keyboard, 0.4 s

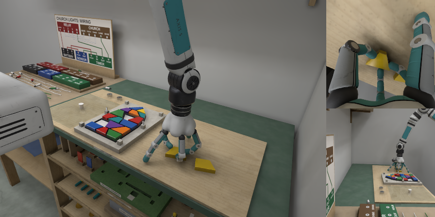R 65 419 530, 0 100 0, 69 0 -73, 40, tips 0 -28 132, 102 -33 138, 17 22 133, -17 23 133, -101 -33 138. Base. Camera 438, 2 44 90, 100 -5 0

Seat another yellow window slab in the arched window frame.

> a1 r5 x15 index -2 0 1 little 5 2 3
